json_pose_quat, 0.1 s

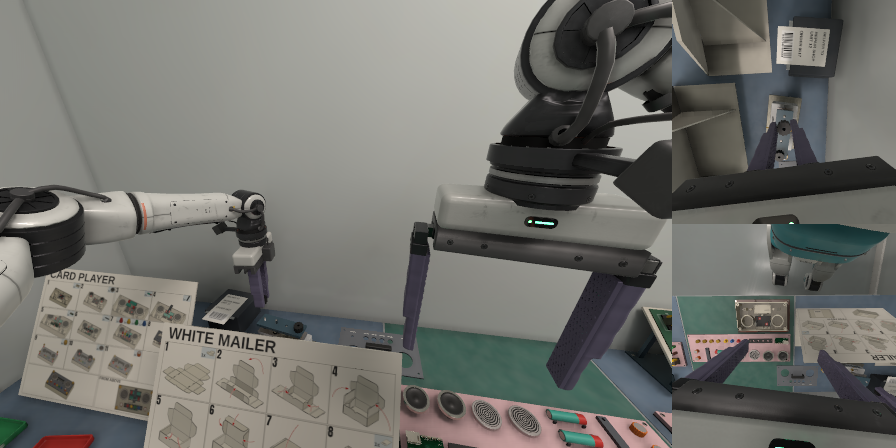R 367 -63 1179, 0 0 -100, 0 100 0, 128. L 572 363 975, 0 0 -100, 97 24 0, 25. Base. Camera 159 28 1390, 88 28 -38, 30 -95 0
{"right": {"position": [0.367, -0.063, 1.179], "rotation": [0.001, 0.001, 1.000, 0.001], "gripper": 0.128}, "left": {"position": [0.572, 0.363, 0.975], "rotation": [0.000, 0.617, 0.787, -0.001], "gripper": 0.025}, "base": [0.000, 0.000, 0.000]}

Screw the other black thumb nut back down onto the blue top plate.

{"left": {"position": [0.573, 0.364, 0.972], "rotation": [0.002, 0.610, 0.793, 0.001], "gripper": 0.000}}
